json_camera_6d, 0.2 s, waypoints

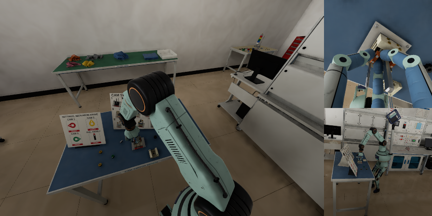R -194 229 769, 0 73 68, 94 -22 24, 10, tips 0 -14 147, 10 7 146, -10 6 146. Base. Camera 748, 0 -74 -68
{"arm": {"position": [-0.194, 0.229, 0.769], "rotation": [-0.329, -0.645, 0.690, 0.944, -0.223, 0.242], "gripper": 0.010, "thumb": [0.000, -0.014, 0.147], "index": [0.010, 0.007, 0.146], "middle": [-0.010, 0.006, 0.146]}, "base": [0.000, 0.000, 0.000]}

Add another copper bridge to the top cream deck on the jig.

{"arm": {"position": [-0.194, 0.229, 0.769], "rotation": [-0.329, -0.644, 0.691, 0.944, -0.223, 0.242], "gripper": 0.013, "thumb": [0.000, -0.015, 0.147], "index": [0.012, 0.007, 0.146], "middle": [-0.012, 0.007, 0.146]}, "base": [0.000, 0.000, 0.000]}
